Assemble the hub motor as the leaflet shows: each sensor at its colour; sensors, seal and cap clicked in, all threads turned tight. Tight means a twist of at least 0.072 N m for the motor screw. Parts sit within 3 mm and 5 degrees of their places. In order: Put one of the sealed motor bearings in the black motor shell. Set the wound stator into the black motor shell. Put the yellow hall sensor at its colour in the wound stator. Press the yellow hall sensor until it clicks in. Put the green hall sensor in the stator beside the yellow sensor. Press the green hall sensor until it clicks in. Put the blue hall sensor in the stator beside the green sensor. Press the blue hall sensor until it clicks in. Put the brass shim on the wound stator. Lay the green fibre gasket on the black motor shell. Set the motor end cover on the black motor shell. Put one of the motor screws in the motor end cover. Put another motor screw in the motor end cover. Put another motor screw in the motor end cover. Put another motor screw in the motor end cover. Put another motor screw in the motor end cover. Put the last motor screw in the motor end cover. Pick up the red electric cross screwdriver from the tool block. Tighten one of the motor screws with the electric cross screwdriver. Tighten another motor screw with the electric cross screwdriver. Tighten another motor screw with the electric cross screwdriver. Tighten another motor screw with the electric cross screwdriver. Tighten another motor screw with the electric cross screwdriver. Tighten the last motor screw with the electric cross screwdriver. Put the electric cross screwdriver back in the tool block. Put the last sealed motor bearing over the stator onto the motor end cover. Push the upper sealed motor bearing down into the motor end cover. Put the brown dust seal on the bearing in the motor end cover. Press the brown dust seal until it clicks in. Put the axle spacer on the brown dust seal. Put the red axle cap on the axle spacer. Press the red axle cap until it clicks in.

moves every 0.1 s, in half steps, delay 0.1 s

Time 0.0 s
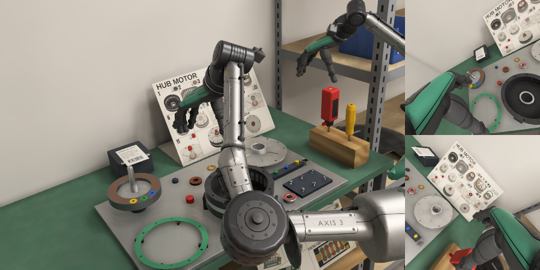C528 R577614553500600500426500567096t515488623i521606624m504606625r487607622l472604602e665616532 L492607460501600500575500433096t515512623i521394624m504394625r487393622l472396602e510604370

hold
B501503498
B503512494
L498500499 B506524489
B509535484
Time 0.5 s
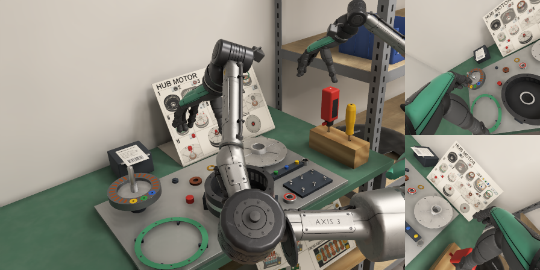C528 R576615551499600500427500569096t515488623i521606624m504606625r487607622l472604602e662616528 L489607460500600500573500432096t515512623i521394624m504394625r487393622l472396602e506604370

B511545479
B513553475
R497498497 B515559472
B517562471
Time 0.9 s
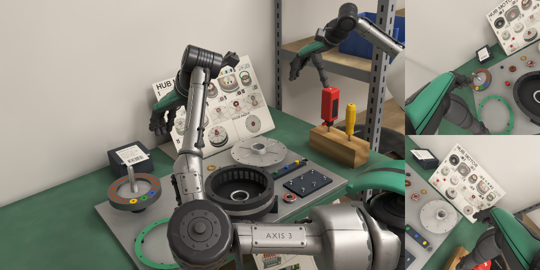C528 R567614542500600500432500573096t515488623i521606624m504606625r487607622l472604602e652616514 L474607457500600500568500427096t515512623i521394624m504394625r487393622l472396602e484604366

B517563470
B517563470
B516560471
B515555474
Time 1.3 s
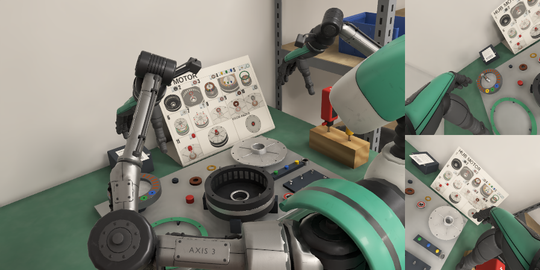C528 R553614531500600500439500580096t515488623i521606624m504606625r487607622l472604602e637616497 L452607456501600500561500421096t515512623i521394624m504394625r487393622l472396602e457604365

B512547477
B510538482
B507527487
B504516492
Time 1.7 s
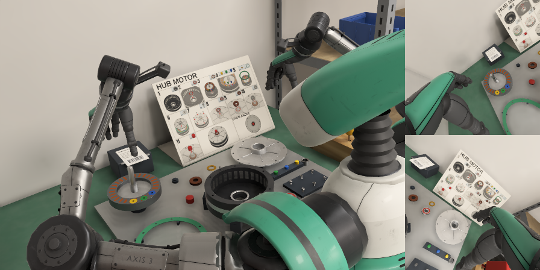C528 R546614527500600500443500582096t515488623i521606624m504606625r487607622l472604602e627616487 L442607456501600500557500418096t515512623i521394624m504394625r487393622l472396602e440604365

hold
hold
hold
hold
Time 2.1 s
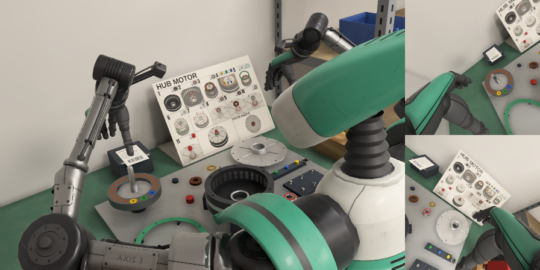C528 R547614527500600500444500583096t515488623i521606624m504606625r487607622l472604602e627616486 L443607457501600500557500418096t515512623i521394624m504394625r487393622l472396602e439604365

hold
hold
hold
Ri501500500m501500500r500484501l500495502
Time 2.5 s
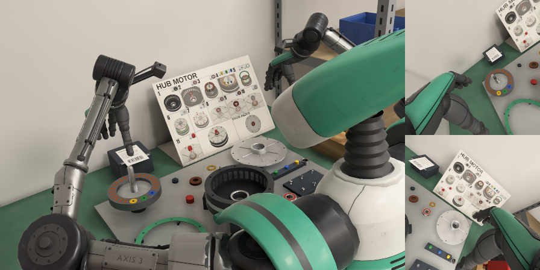C528 R546614527500600500444500583096t515488623i521606624m504606625r487606622l472604602e627616486 L442607456501600500557500418096t515512623i521394624m504394625r487393622l472396602e439604365

Ri502500500r500456492l502471507
Ri502500500m502500500r502438465l506442491
Rr503453448l507442463
Rr502479458l505468455
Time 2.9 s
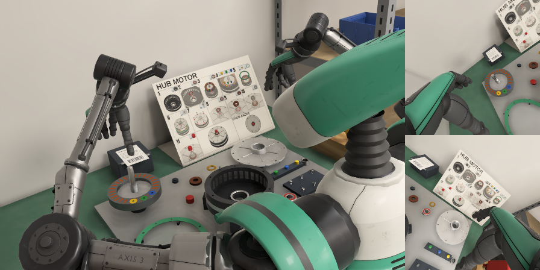C528 R546614527500600500444500583096t515488623i523605624m506606625r489543589l478546593e627616486 L442607456501600500557500418096t515512623i521394624m504394625r487393622l472396602e439604365

Rl501493470
Rl500500490
Rt500501500i500495501m500498500r500501496l500500494
R484502500t500507501i500490501m500493500
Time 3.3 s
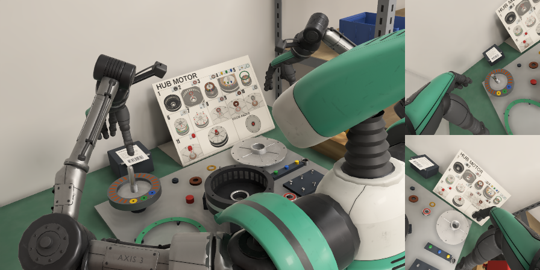C528 R546614527500600500444500583096t515488623i523604625m506606625r490540569l479538563e627616486 L442607456501600500557500418096t515512623i521394624m504394625r487393622l472396602e439604365

R466508501t500511501i501486501m500488500
R445526501500498500500t500514501i501488500m500488500r500500499
R426544502500494500500t500513500i500489500m500488500
R418562502500492500500t500512500i500489500m500488500
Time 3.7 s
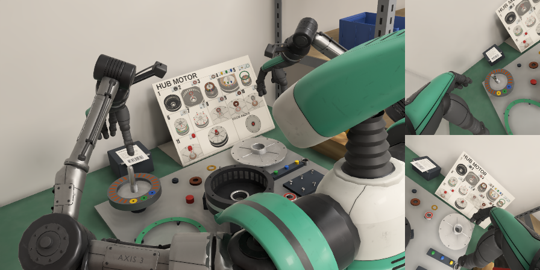C528 R535620527500600500442500581072t515503624i524588626m506592625r490540566l478539559e619618488 L442607456501600500557500418096t515512623i521394624m504394625r487393622l472396602e439604365

R415574503500490500500t500512500i500495500m500488500
R418584502502490501500t500506500i500496500m500495500
R422588501502488501500t500504500i500497500m500495500
R428592500502488501500i500498500m500498500
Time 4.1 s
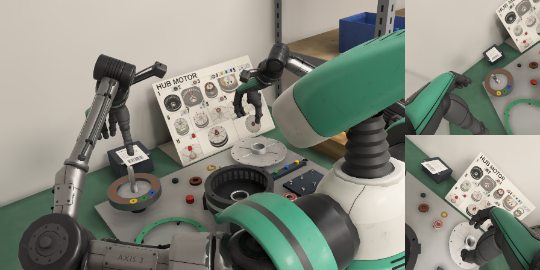C528 R518637527500600500436500577053t515513624i524581626m506581625r490540566l478539559e608625488 L442607456501600500557500418096t515512623i521394624m504394625r487393622l472396602e439604365

R432594501502490501500t501512499i499493499m500493499r500500498l501501499
R439594502500492500500t500501500i500499500m500499500r501500500l501500500e468530492
R445592501500492500500r500500501e469526490
R458584501r500500501e475528490
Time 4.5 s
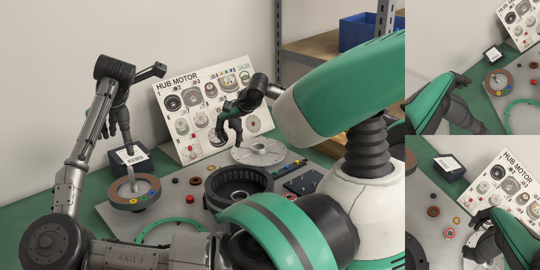C528 R503659528501600500430501572047t515516624i524578626m506578625r490540566l479539559e600631487 L442607457501600500557500418096t515512623i521394624m504394625r487393622l472396602e439604365

R470572502500498503500e485526490
R484554500
R494534501
R500518500
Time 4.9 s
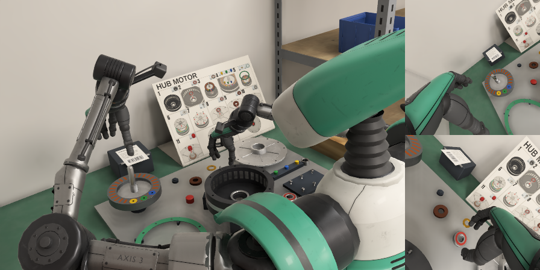C528 R500670528500600500430500571049t515515624i524579626m506579625r490540566l479539559e598636485 L442607457501600500557500418096t515512623i521394624m504394625r487393622l472396602e439604365

hold
hold
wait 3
R502498501
hold
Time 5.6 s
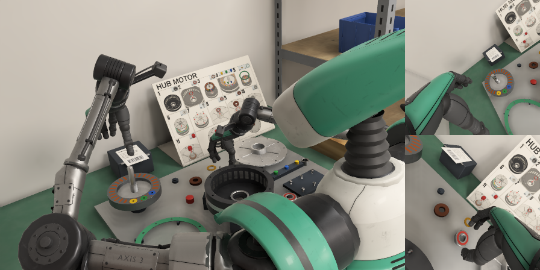C528 R500670528500600500430500571049t515515624i524579626m506579625r490540566l479539559e598636485 L442607456501600500557500418096t515512623i521394624m504394625r487393622l472396602e439604365

hold
hold
R498518499
R494536498
R494542498501498498500
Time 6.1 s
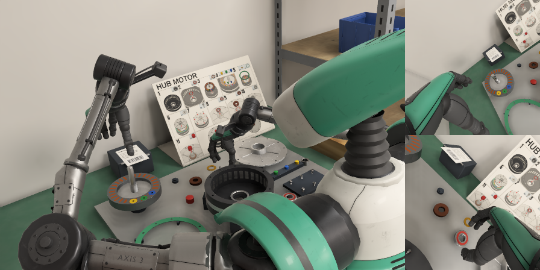C528 R500673528500600500430500571049t515515624i524579626m506579625r490540566l479539559e598637484 L442607456501600500557500418096t515512623i521394624m504394625r487393622l472396602e439604365

R497536500
R500520500
R501506498
hold
